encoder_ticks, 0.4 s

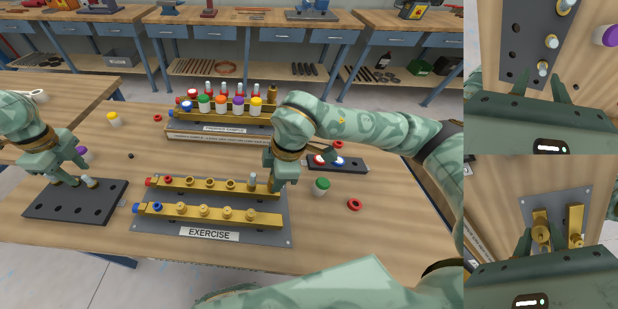R joints 70 49 -69 132 -148 127 139, 349 -189 980, 0 0 -100, -96 26 0, 35. L joints 90 55 -90 93 118 -103 -35, 505 333 973, 0 1 -100, 97 -25 0, 43. Torso joints 350. Base. Head -14 50. Camera 136 -18 1382, 62 -15 -77, -24 -97 0
2840,2611,1261,3553,369,3488,3628,35,3075,2679,1022,3102,3392,875,1649,43,350,0,0,2048,1891,2616

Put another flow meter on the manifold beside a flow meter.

2840,2609,1261,3551,369,3486,3631,30,3052,2667,1024,3086,3368,899,1634,43,350,0,0,2048,1892,2616
